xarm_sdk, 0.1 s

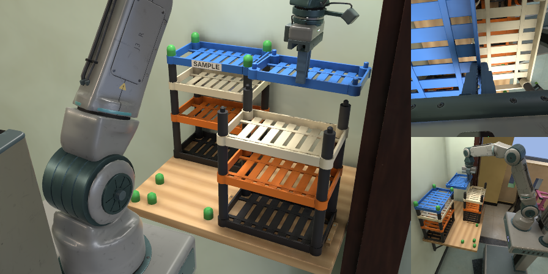R 506 -245 1115, -5 2 -100, -99 10 5, 4. Base. Camera -438 -396 1473, 81 33 -47, 37 -93 -3
arm.set_servo_cartesian([505.6, -245.0, 1115.1, 176.8, 1.0, -95.6])
arm.set_gripper_position(34)
base.move(0.0, 0.0, 0.0)

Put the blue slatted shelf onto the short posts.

arm.set_servo_cartesian([456.2, -234.9, 1137.7, 177.9, 0.6, -95.5])
arm.set_gripper_position(0)
